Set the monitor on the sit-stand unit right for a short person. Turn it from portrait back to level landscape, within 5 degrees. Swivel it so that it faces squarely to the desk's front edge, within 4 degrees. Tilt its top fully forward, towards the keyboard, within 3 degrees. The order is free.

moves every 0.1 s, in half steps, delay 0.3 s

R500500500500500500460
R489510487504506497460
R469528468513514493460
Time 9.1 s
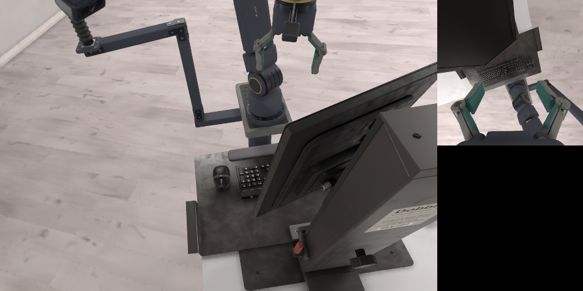C548 R523597383493599493402494519096e507567453

R453540455517520489500
R448546448520524488500
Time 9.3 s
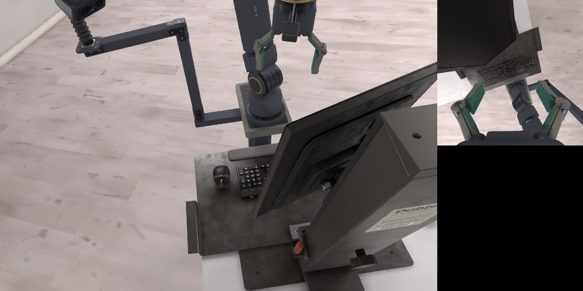C548 R522598382493600494402494521096e507567453

R446548447521524486460
R448548448521524486464
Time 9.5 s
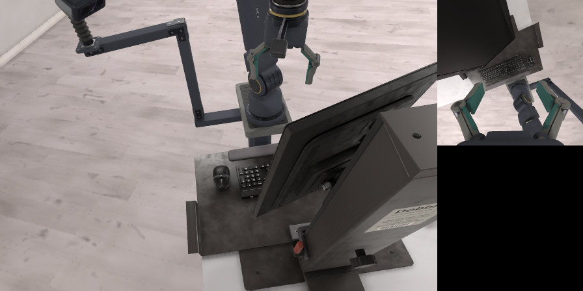C548 R517602377498600502404497527094e511566447

R452548450520526488500
R454548449522526489500
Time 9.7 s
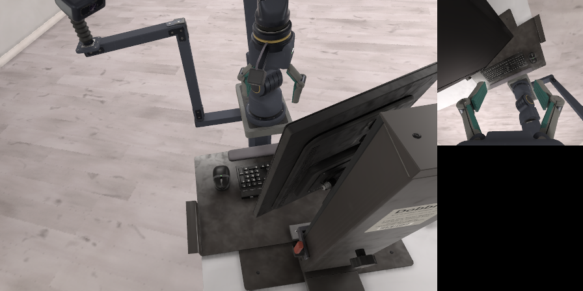C548 R512608371504599511407500536080e517566438

R455548452522524489500e501536390
R459548454520524488500e478540400
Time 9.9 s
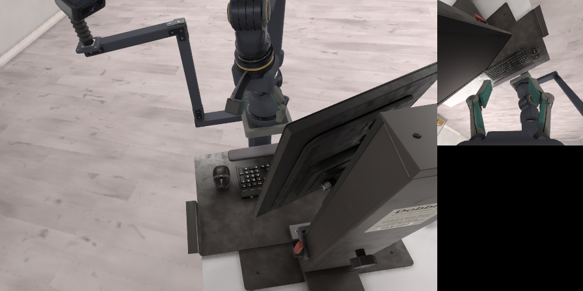C548 R506613365510598518411501545062e521568426

R462550456521526486500e463544411
R467552460521526486500e454548420
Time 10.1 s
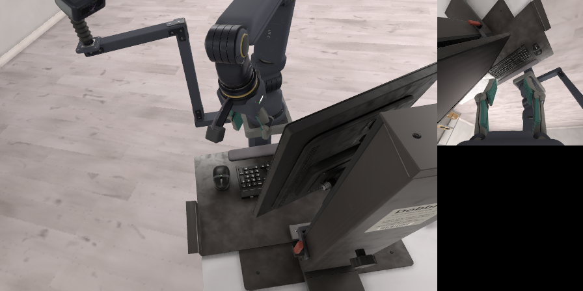C548 R501618360517595525416501554052e522572413

R473550466520522488500e446544438
R482546470519520490500e429536463
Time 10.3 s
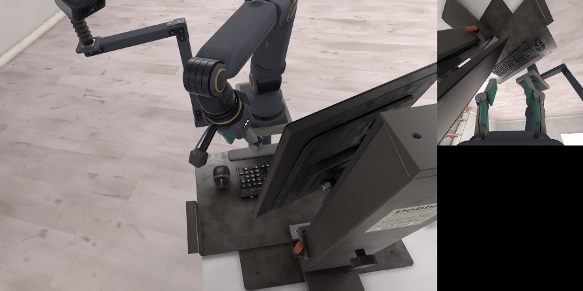C548 R497624355525592531421500562052e518577403

R485544472517520489500e414532478
R490548477517522489500e416536483
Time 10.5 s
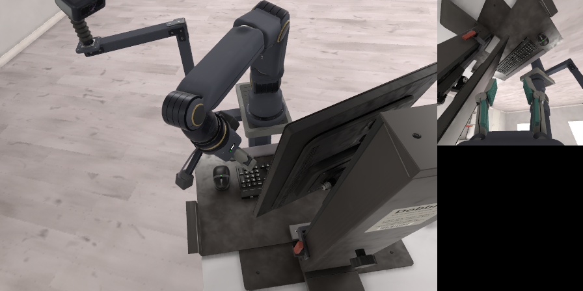C548 R494629351532588536427499568052e512582395

R498554478518524487500e428542483
R508556484521526486500e447540481
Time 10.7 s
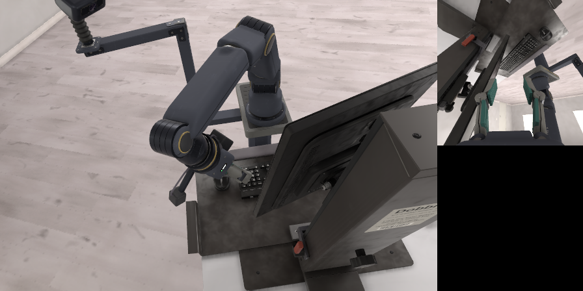C548 R492634348539583539433497574052e503586393

R516554490521526486500
R526550498521524486500
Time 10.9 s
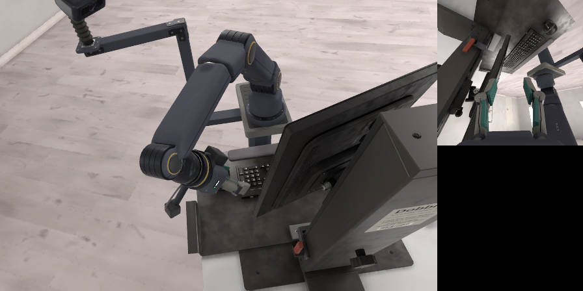C548 R492640345547578542439494579052e494590390

R531546505521524486500
R534540509521526486500
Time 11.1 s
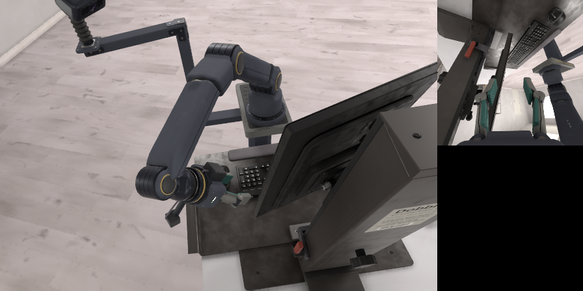C548 R493647344555572543447490584052e491594388

R535534511521526486500
R536532514520524488500
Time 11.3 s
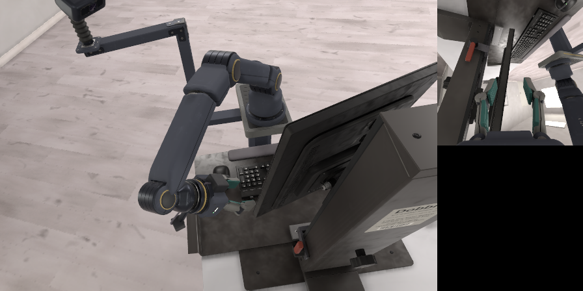C548 R497652345563565543455485588052e490596387

R534528513519522490500
R528520512
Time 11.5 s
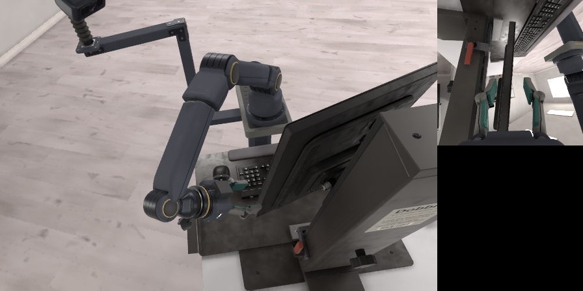C548 R501656346570558542463480591052e489597387

R524516510504504497500
R519512507
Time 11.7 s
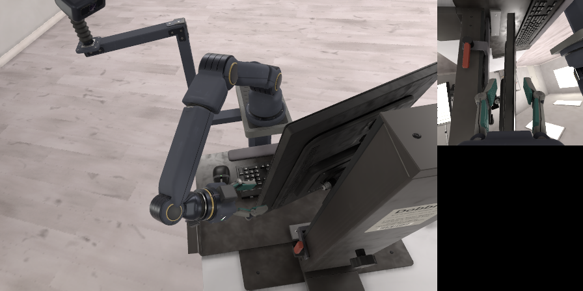C548 R505659348576552540470475592052e488597387

R512508506
hold
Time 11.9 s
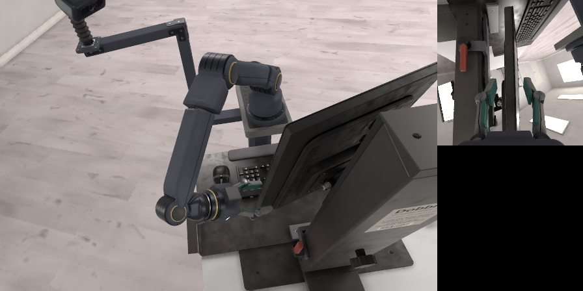C548 R507661349577550539471473592052e489596387

hold
R500500500
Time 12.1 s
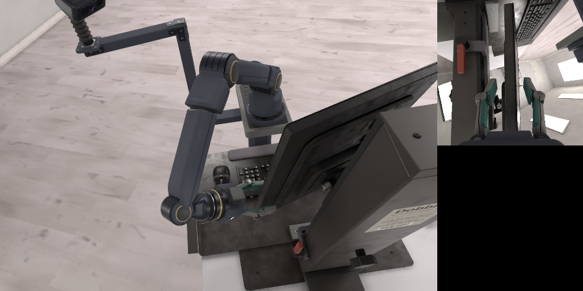C548 R509662350577550539471473592052e489596387

hold
R499500502500500500460
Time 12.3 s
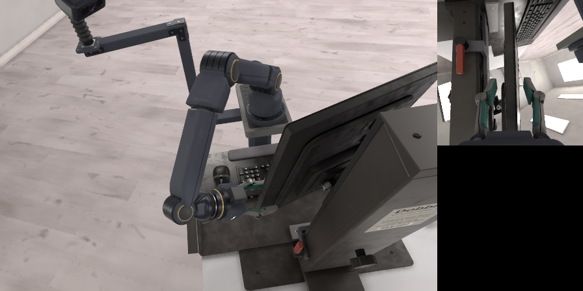C548 R509662350577550539471473592052e489596388

R503502508500500500460
R506502514501502498460
R505500521502504496500
R506500523502504496460
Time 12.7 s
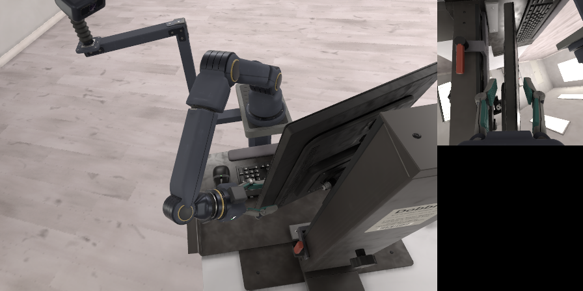C548 R509662350577550539471474592052e490595388

R507500522502504496460
R507498522502504496500
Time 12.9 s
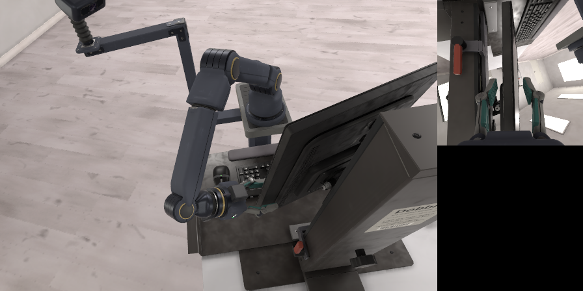C548 R510662352578549538472473592045e489594389

R503498515
R498494508501500503500
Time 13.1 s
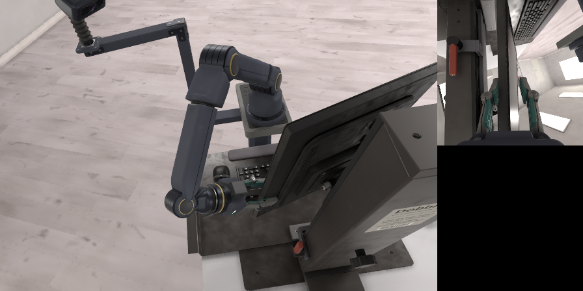C548 R510662354579548537473473592031e489593391

R493480501498500512500
R487464500494500524500
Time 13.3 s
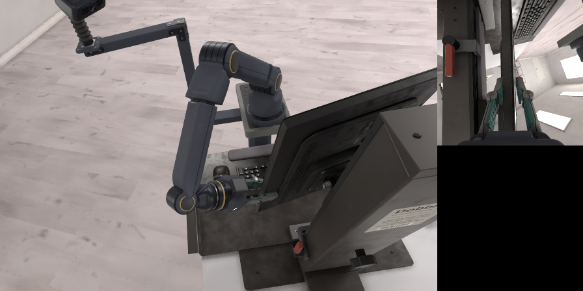C548 R511663356581547536474473593019e489592392

R488452498492500532500
R488446498493500535500
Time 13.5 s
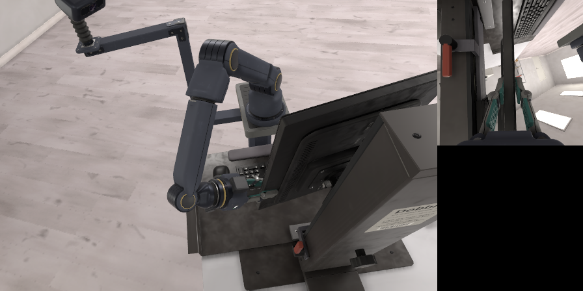C548 R511662356580548536474473593019e490590393

R491444495494498537500
R496442495494498537500
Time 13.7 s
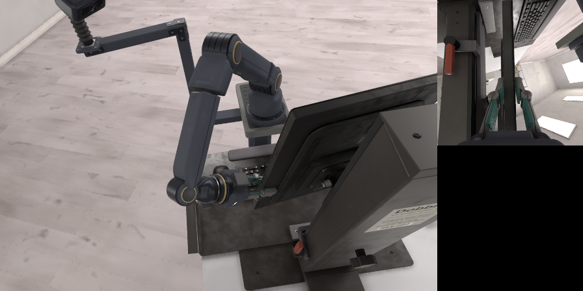C548 R510658356574558535477473594019e494585397

R498442495495496536500
R502442492495494536500
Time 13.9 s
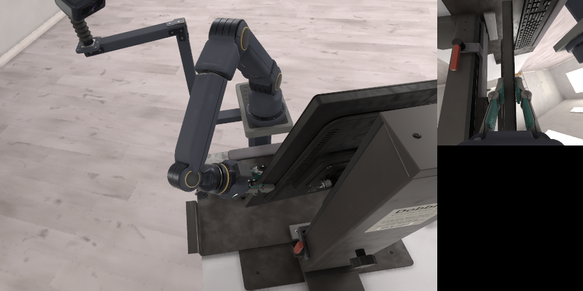C548 R509652356564569533480473594019e499581401

R506442492495494536500
R511442492495494536500
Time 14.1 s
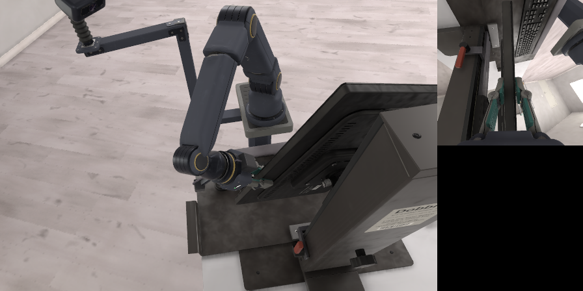C548 R509647355553579532482473595019e503577404

R514442491494492533500
R519444490494492533500
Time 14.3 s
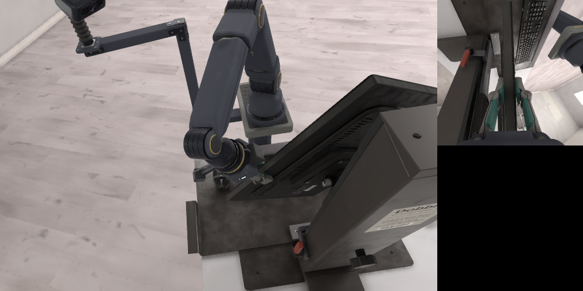C548 R509641354540586531483473595019e507575407

R523444491494492533500
R526446493494492533500
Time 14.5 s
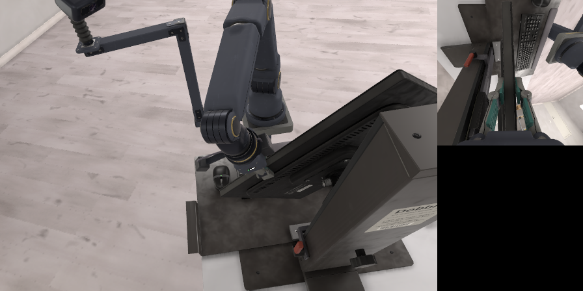C548 R510635353526592530484473595019e511574409

R529452497491492531500
R529456504484492530500
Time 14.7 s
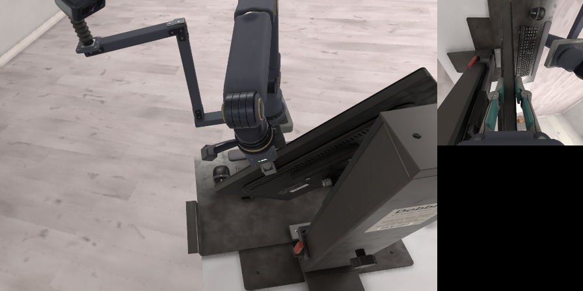C548 R512630352512595529484473595019e514573410

R530460511479492527500
R532464517474492527500
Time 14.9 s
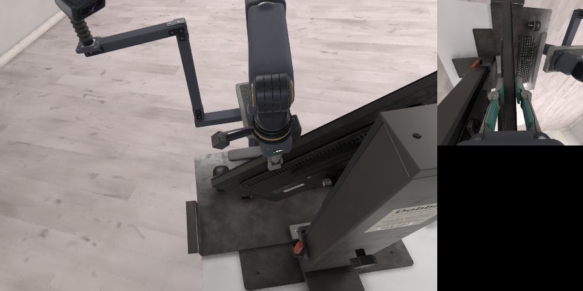C548 R514625351498596526485474595019e517572411

R533468524471492525500
R533472528470494523500
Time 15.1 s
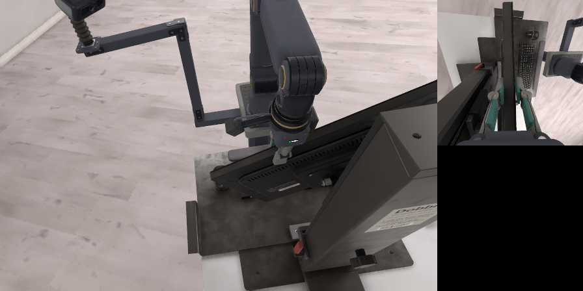C548 R517621351485597521486477596019e520571415

R533478531471496521500
R533482535472496519500
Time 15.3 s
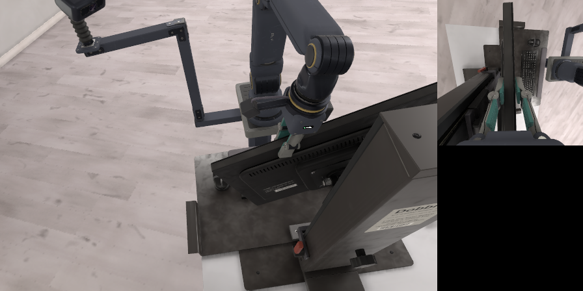C548 R520618353474596511486484598019e521569422

R532486535473498517500
R528490533475498514500
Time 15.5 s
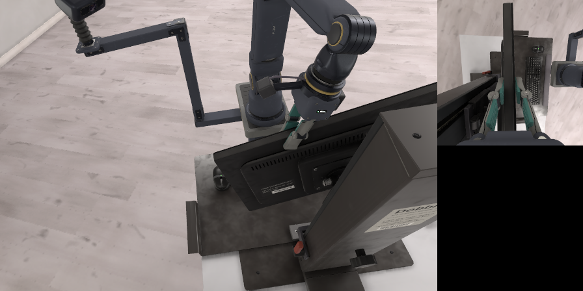C548 R523615356464593500485494599019e522567429

R524494528479498509500
R520496522486498506500
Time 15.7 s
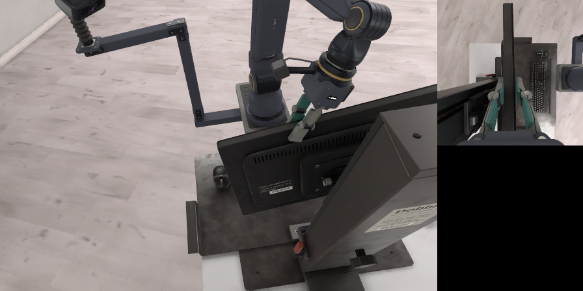C548 R526614359455589490485503599019e522566435

R518494514
R513492509494492503500
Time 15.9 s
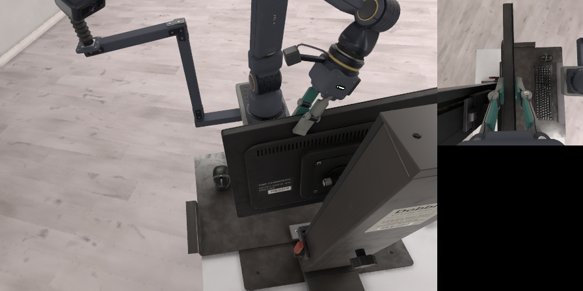C548 R528614362450585483485511598019e521566439

R512492506
hold
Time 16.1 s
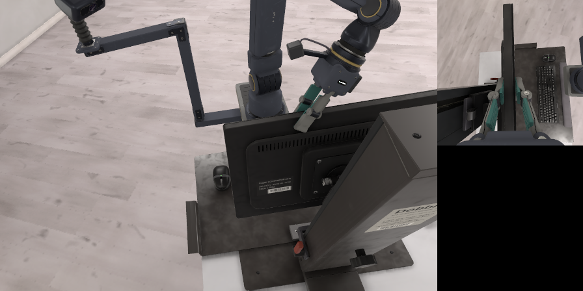C548 R529614364449584483489513598019e521566439

R512492506494490503533
R511494506
R509496505496492503500
R507496504497494501500
R504498502497496501500
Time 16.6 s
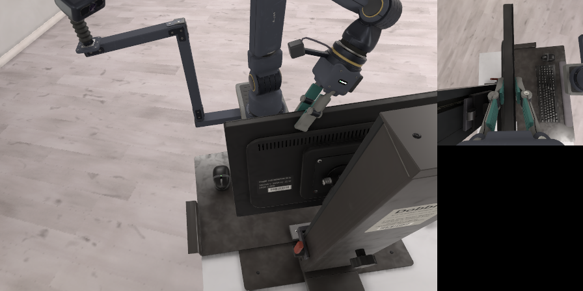C548 R529614364449584483489513598019e521566439

R496500498499500502500
R495498497500502500500
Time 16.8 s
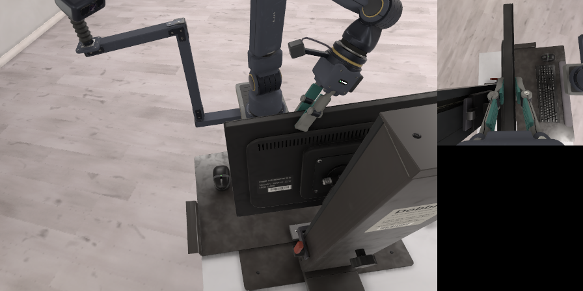C548 R530614364449584483488513598024e521566439

R498480499496498498500
R500462500491494495500
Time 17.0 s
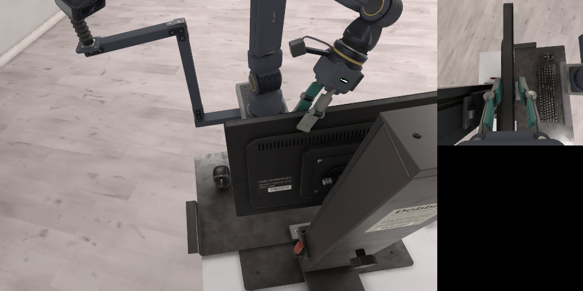C548 R529614364449584483488513598039e521566439

R500450504485488490500
R498448508478484486500
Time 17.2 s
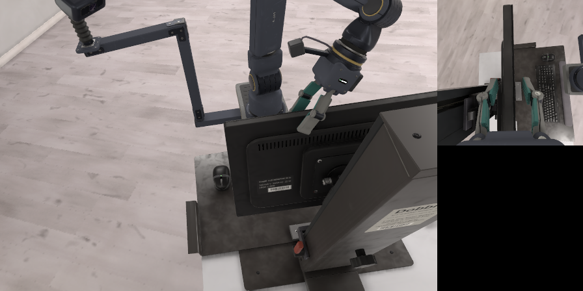C548 R529612364450584482488514598052e521566440

R498456512474482484500
R497468514474482484500
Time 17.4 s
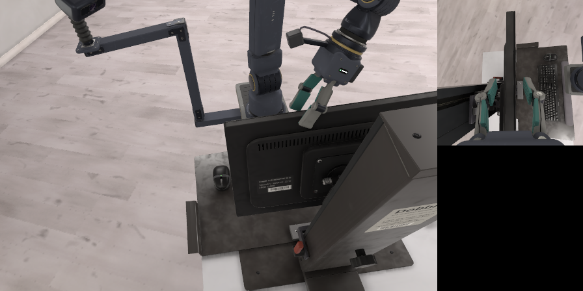C548 R529606364454585475485520597052e520566444

R496476516474482484500
R495480518476482485500
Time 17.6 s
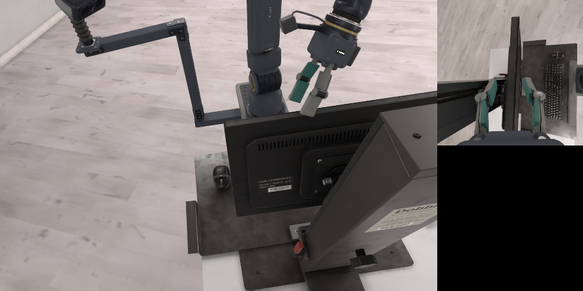C548 R529601366461585464480530593052e517566452

R494484520476482485500
R492488520474482484500
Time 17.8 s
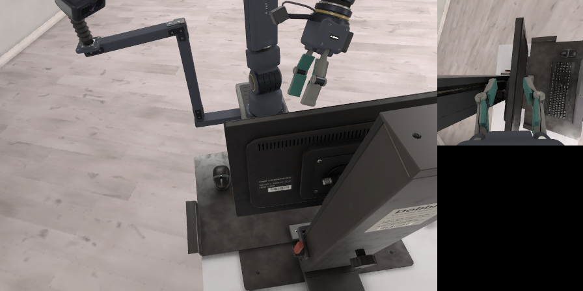C548 R528599367469583453476541588052e515567460

R491490522474482484500e456532567
R492492523474482484500
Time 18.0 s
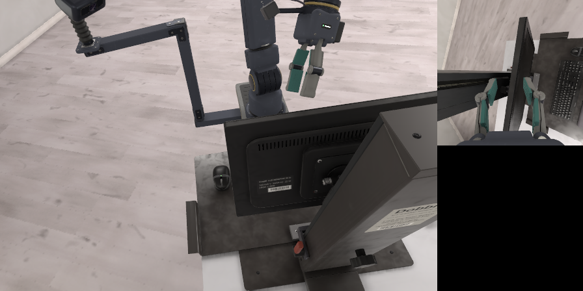C548 R528597370477579444472550582052e512570468

R492494525476482485500
R489496526476482485500
